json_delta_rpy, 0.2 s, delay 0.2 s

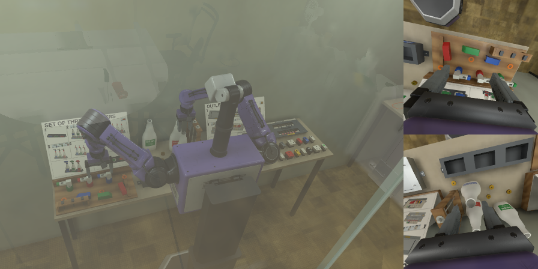R 524 -32 248, 0 0 -100, -3 100 0, 50. L 374 442 171, 0 0 -100, -3 100 0, 94. Base. Camera -716 455 1361, 68 -33 -65, -34 -93 12

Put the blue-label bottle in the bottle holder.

{"right": {"position": {"x": 0.0, "y": 0.5, "z": -15.3}}}
